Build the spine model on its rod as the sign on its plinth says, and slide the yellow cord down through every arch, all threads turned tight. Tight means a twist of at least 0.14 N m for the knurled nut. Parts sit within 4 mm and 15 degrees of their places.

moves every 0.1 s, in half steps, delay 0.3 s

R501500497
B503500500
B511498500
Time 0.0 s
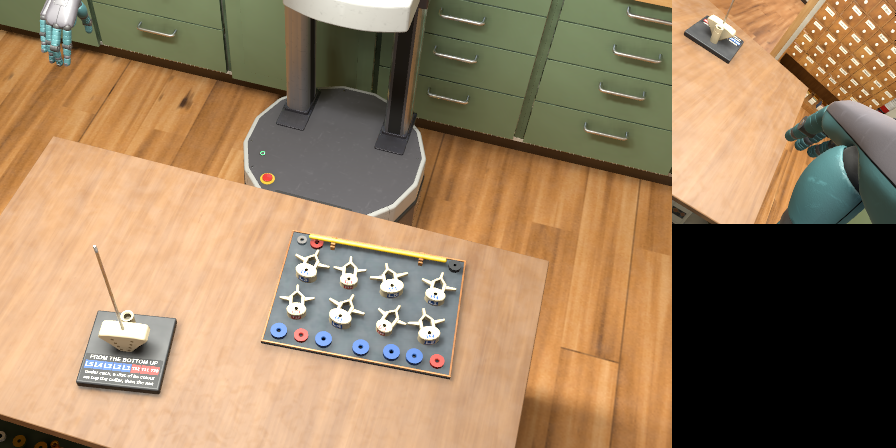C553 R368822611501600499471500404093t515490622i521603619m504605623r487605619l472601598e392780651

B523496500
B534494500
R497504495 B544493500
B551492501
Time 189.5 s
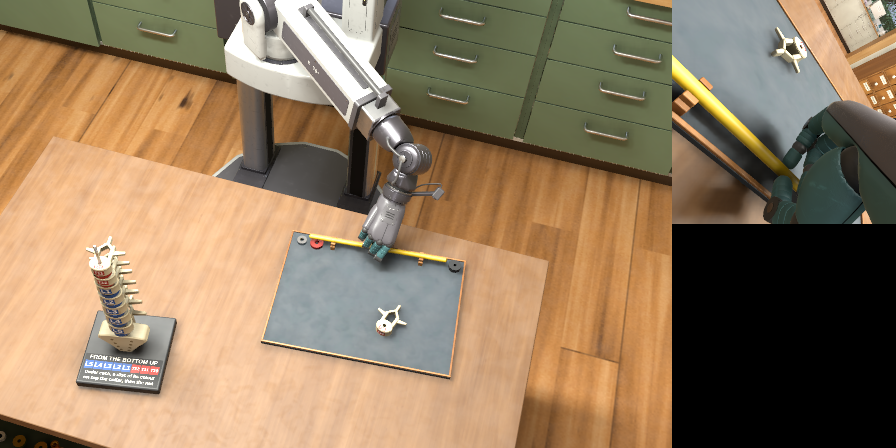C553 R535897531475597507474500404000t517538604i519561604m506536587r491531579l481532571e536842575

Rt501503497i501494497m500498496r501499496l502499496
Rt501505497i501494497
R497494499t501505498i501494498m500498496r500499496l502500496
R499484498m500498496r500499496l502500496
R502476492t501505498i501495498m501498496r500499496
R509468483t500506497m501499496r500499496l501499496
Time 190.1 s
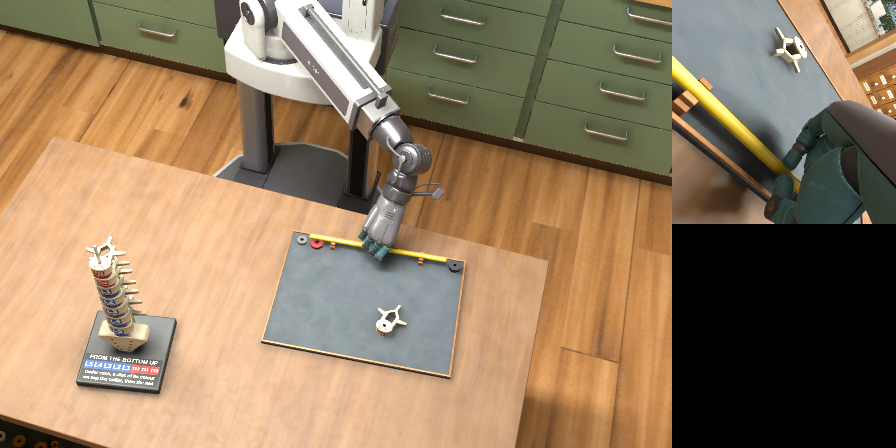C553 R535897531475597507474500404000t518539603i519559603m506535584r492531575l483531567e536842575

R519472469t500507496i501495497m500499496r500499496l501499496
R531484453m500499496r500499496
R541496438m500499496r500499496l500500497
R546504430m500499496r500499496
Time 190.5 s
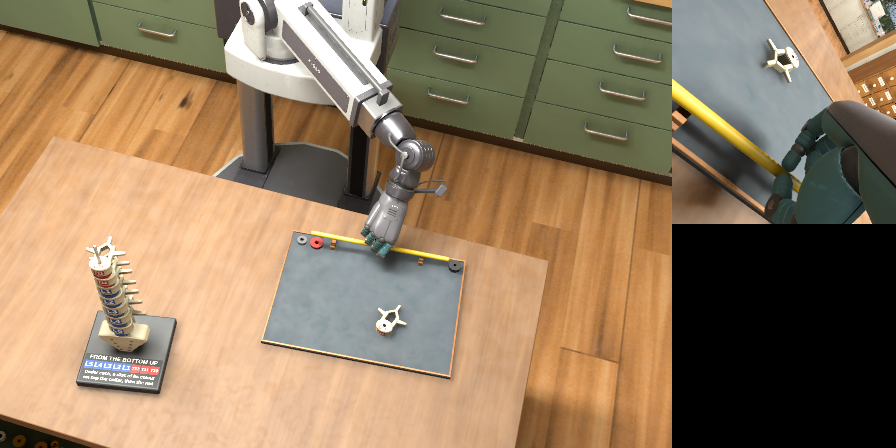C553 R536891529475597507474500404000t518539604i519558603m507533579r492529571l484531562e537839573

R541512435
R536520445m500500497r500500496l500501498
R526528460
R514532476
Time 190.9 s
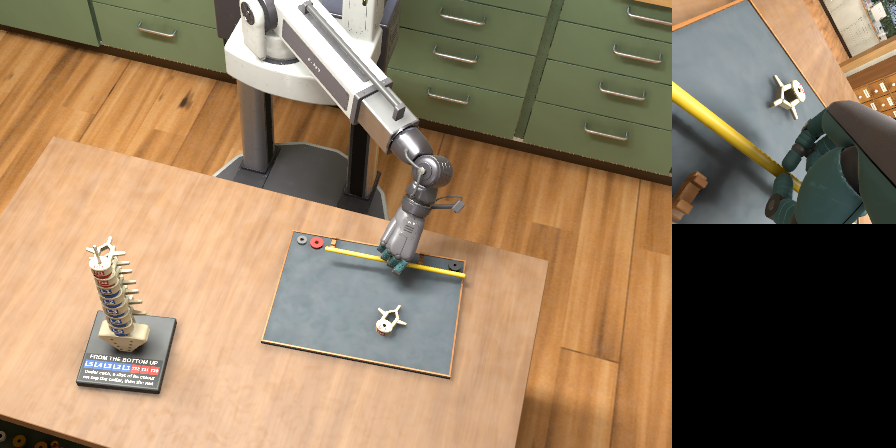C553 R545891516475596507474500404000t518539604i519558603m507532574r492528567l483530558e545838562

R505526488m500501498r500501498
R501518493
R498512497
hold
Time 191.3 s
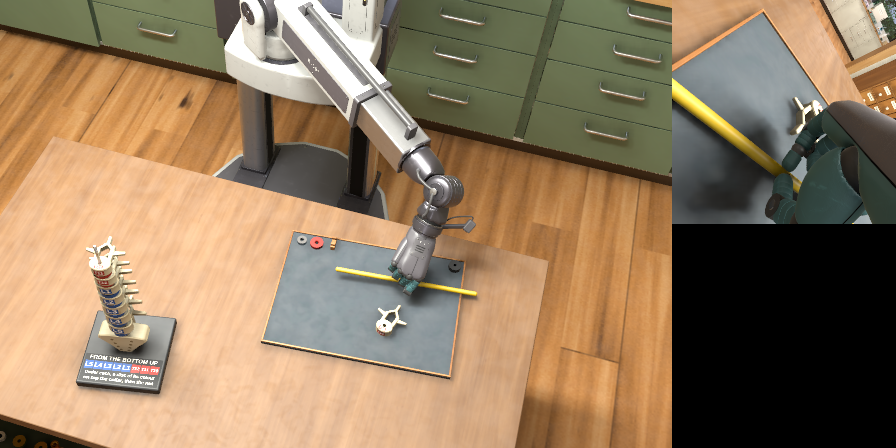C553 R550897509475596507474500404000t518539604i519558603m507532572r492528565l483531556e551843553

hold
Rt501505497i501496499
Rt500502499i500499500
R497500499t500499500i500501500r500499500
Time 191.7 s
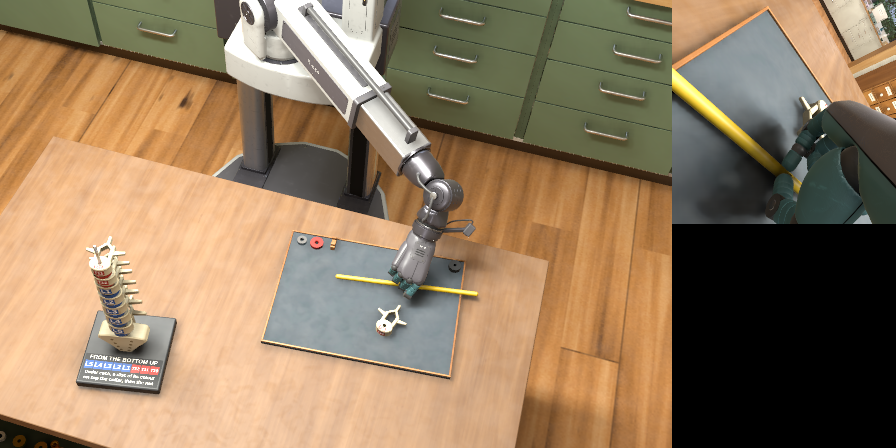C553 R550899508475597507474500404000t517539604i519558603m507533570r492529564l483531556e551845552

Rr500499500
Rt500498500i500501500r500500499
Rt500498500i500501500r500501500
Rt500496502i499503501
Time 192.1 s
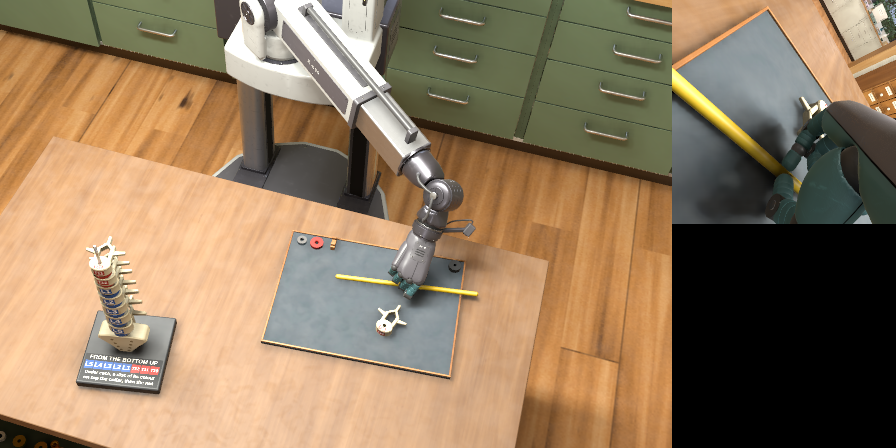C553 R550899508475597507474500404000t517539604i519558603m507533570r492529564l483531556e551845552

Rt500493501i498508502m500500505r500500503l500499504
Rt500490500i498510502m500502509r499501507l499500505
Rt499489501i498511501m500502510r499501506l500500509
Rt499489501i499510500m500501504l500500505
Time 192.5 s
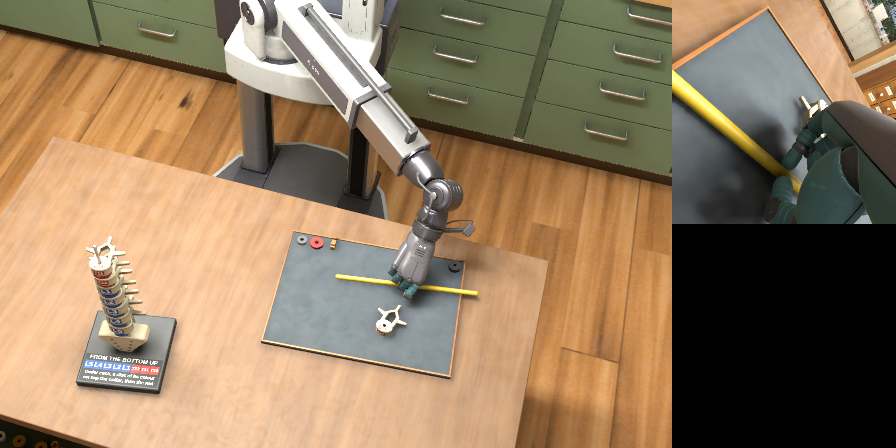C553 R550899508475597507474500404000t517536604i519560604m507533570r493529565l483531556e551845552

Ri499506500m499501506r500502507l500501509
Rt500496500m499502507r500500505
Rr500501504
R497498499m500501503r499500502
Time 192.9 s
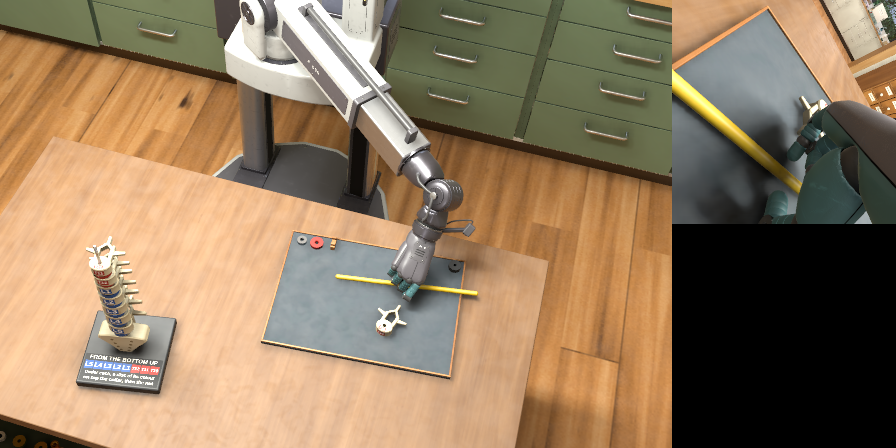C553 R550899508475597507474500404016t516523605i517573605m507534580r492530572l482531564e551845552

R492484502m500501501
R482470505l500501501
R462460514
R446458522500502500500m500500501
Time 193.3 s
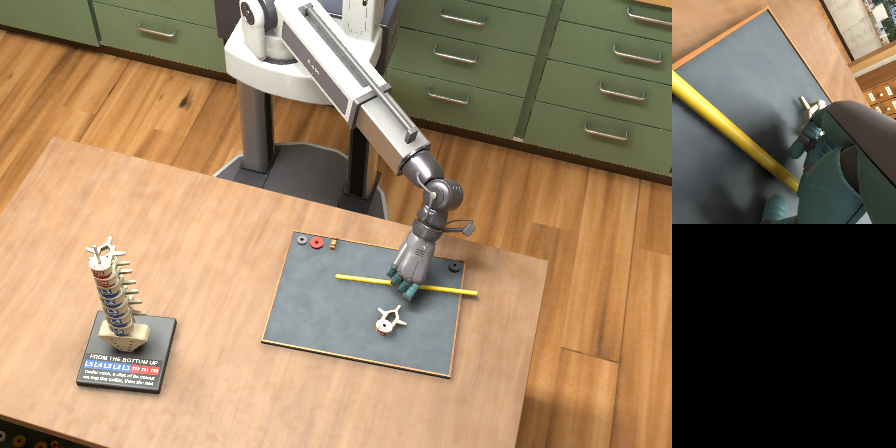C553 R550898508475597507474500404020t517521605i517575605m506536586r491531578l482532570e551845552

R440464525495516498500
R445476520489530497500
R454484517486536496500
R460486514487538498500
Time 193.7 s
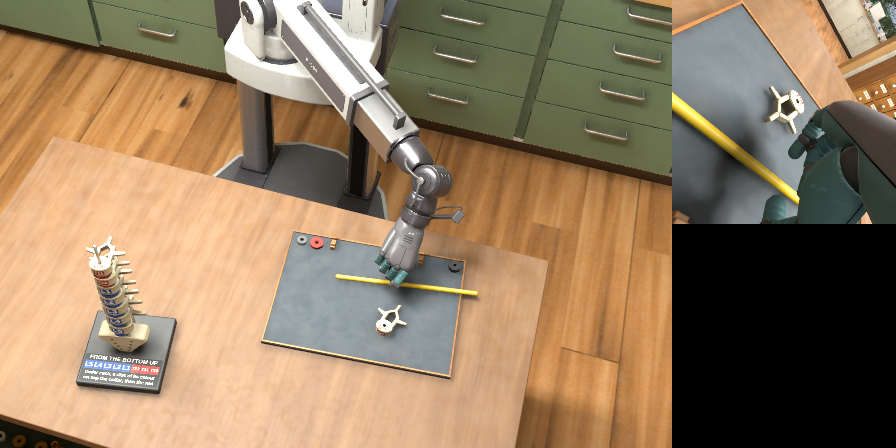C553 R542890512475597507472500404020t517521605i517575605m506536586r491531578l481532570e545838556

R464488513487538498500
R467490512486538496500
R468490513486538496500
R469492511488538495500
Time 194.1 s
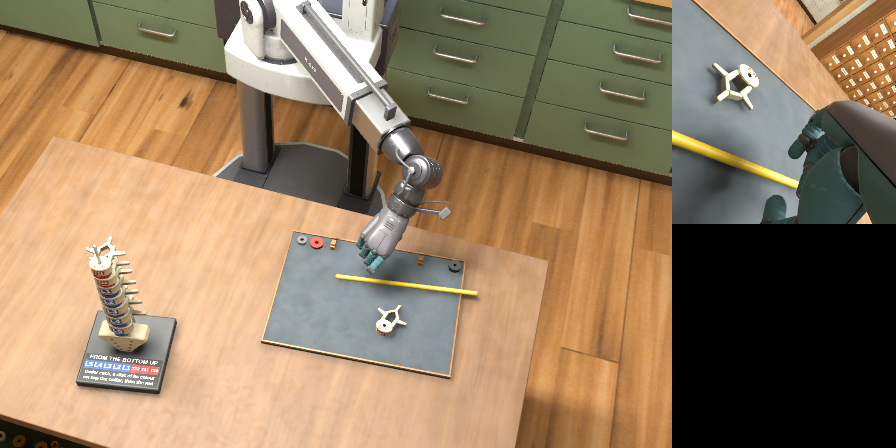C553 R533887516479598504448492415020t517521605i517575605m506536587r491531578l481532570e540836560

R471492510489538497500
R471492510487538498500
R474494510487538498500
R474494510486538496500
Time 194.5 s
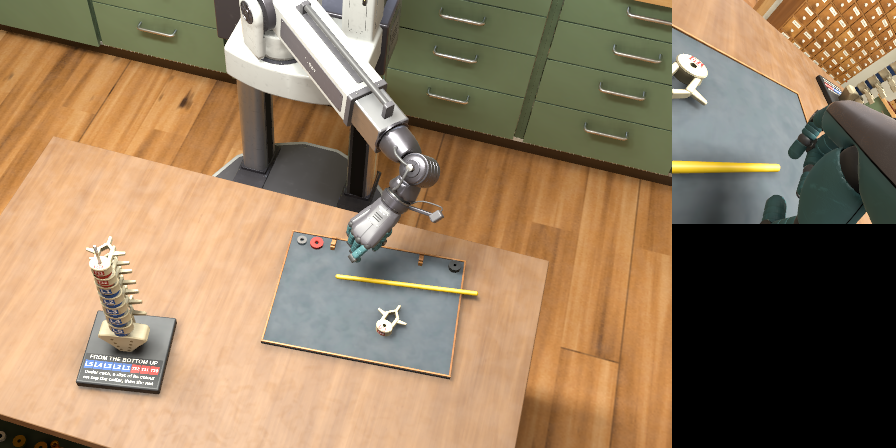C553 R526885518483598499426487434020t517521605i517575605m506536587r491531578l481532570e539836561

R474494510486538496500
R472494511486538496500
R474494510489538497500
R474494510489536497500
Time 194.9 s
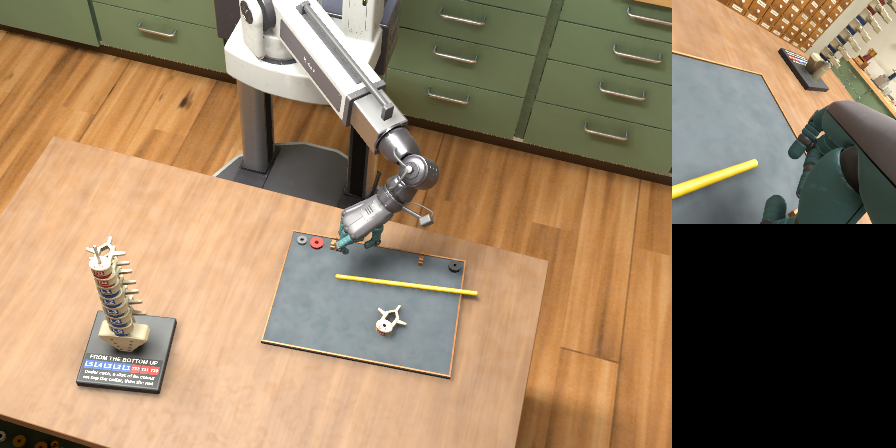C553 R521883521484599494411483458020t517521605i517575605m506536587r491531578l481532570e539836559

R474494510486536496500
R474494510486538496500
R474494510488538495500
R474494510488538495500
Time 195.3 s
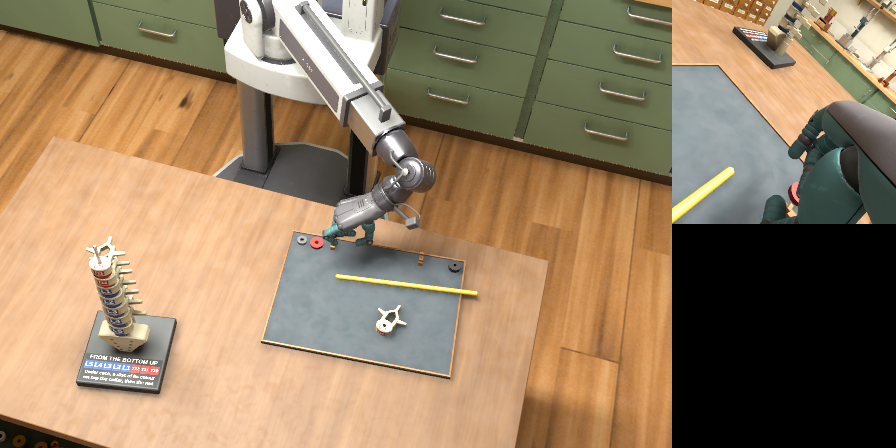C553 R516882523484598489403482485020t517521605i517575605m506536587r491531578l481532570e537835557

R473494513487538498500
R472494516487538498500
R472494516488538495500
R472496516488538495500
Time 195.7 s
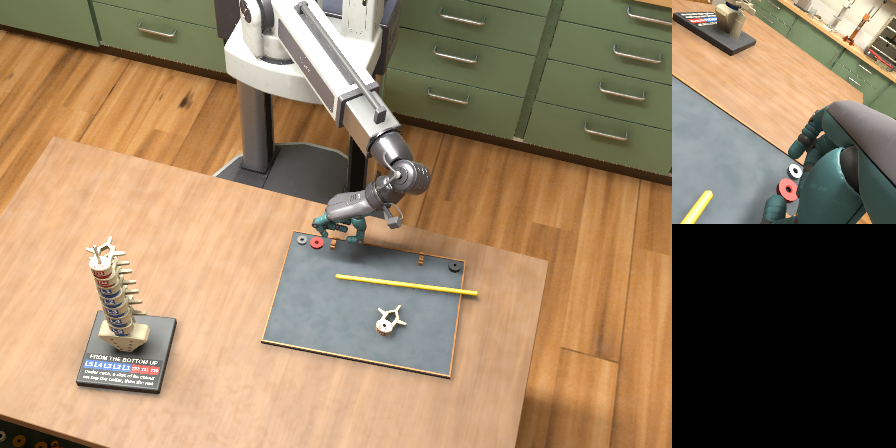C553 R511881526483597484402485514020t517521605i517575605m506536587r491531578l481532570e534834555

R473496517488538495500
R476498523486538496500
R481510527486538496500
R488522527489536497500
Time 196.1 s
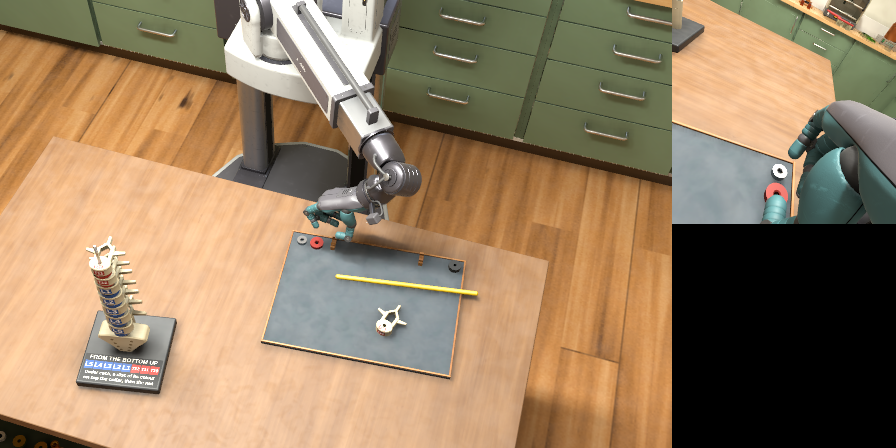C553 R506880529481596480410490542020t517521605i517575605m506536587r491531578l481532570e530833553

R494532522491532496500
R496536514492526498500
R497538506
R498534501499504498500
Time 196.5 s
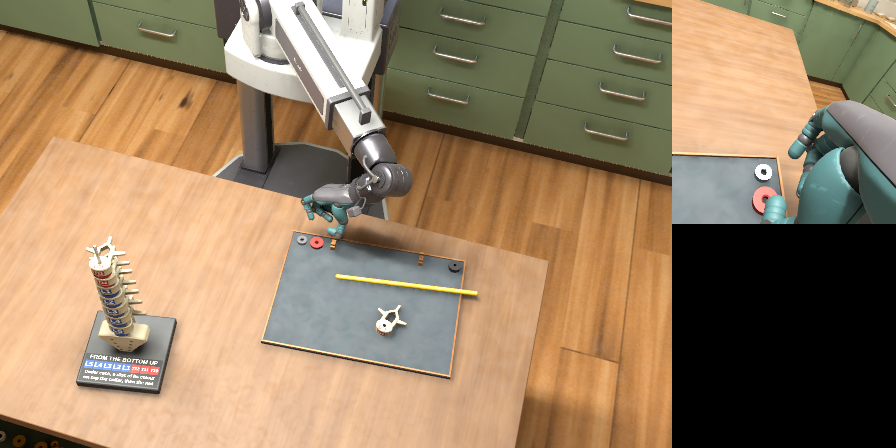C553 R503882535477594477424497565020t517521605i517575605m506536587r491531578l481532570e526834553

R497522499
hold
hold
hold
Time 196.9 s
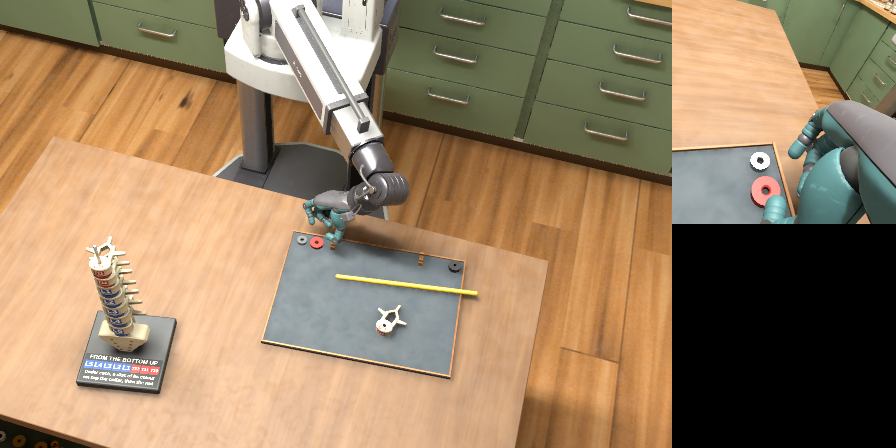C553 R502890536475594476430500572020t517521605i517575605m506536587r491531578l481532570e526840553

R494510494t500501500i500499500
R491520492t500504499i500496499m500499498r500500498l501500499
R489530493t500501500i500499500m500501500r500500499l501500501
R492534493t500503499i500496499m500500499r500500498l501500500
R494528494t500499499i500501500m500501501r501500500l500500501
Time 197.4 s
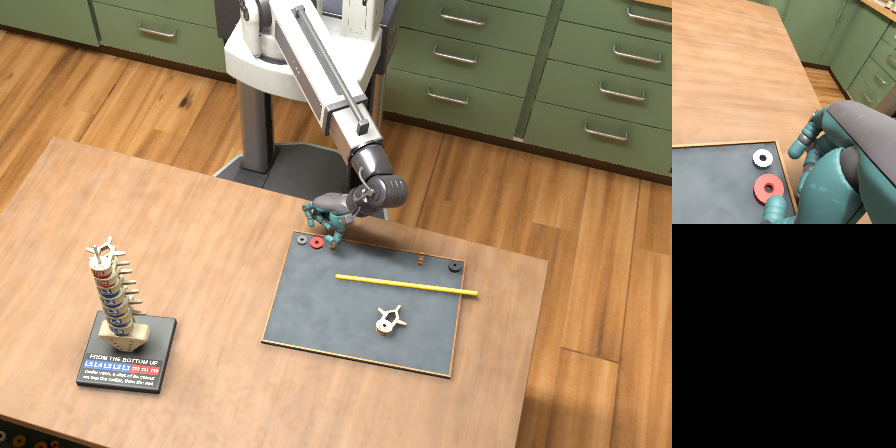C553 R502892536476594476430500571019t517521605i517575605m506536587r491531578l481532570e525841553

R496518498
R497508499t500499500i500501500
hold
Rr499500500
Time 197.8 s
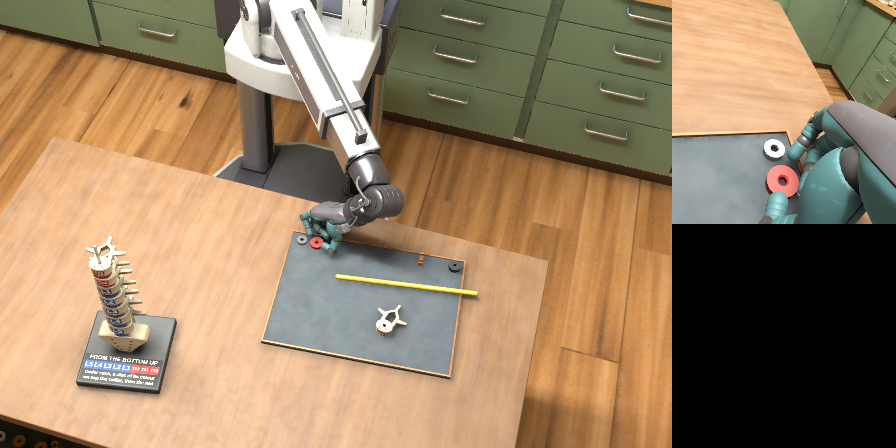C553 R501898535476594476430500571016t517523604i517573605m506536586r491531578l482532570e524846551

hold
Rt501502500i500499501
Rt501505500i500495501
hold
Ri501495500
Rt500502500i501494499
Ri501494499
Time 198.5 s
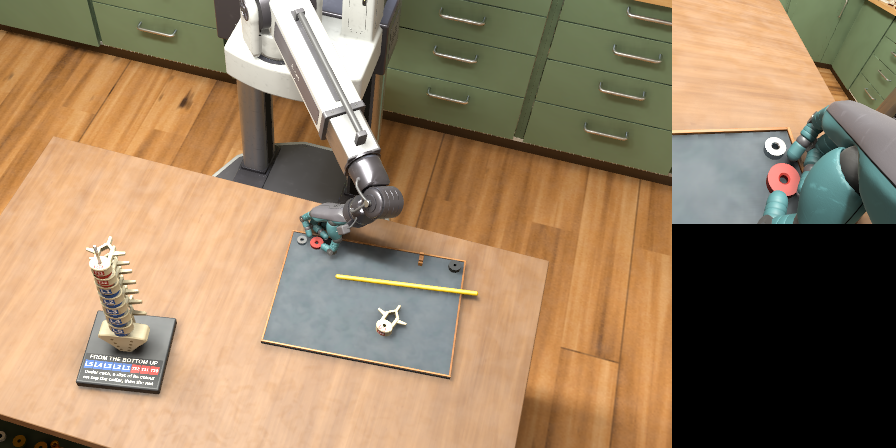C553 R501898535476594476430500571014t517525604i517571606m506536587r491531578l481532570e524847552

Rt500502500i501495499
Rt500499499i500499499r500500499
R499498498t500502498i500498498m500498496r501499496l502500497
R498490497t500501499i500499499l502499496
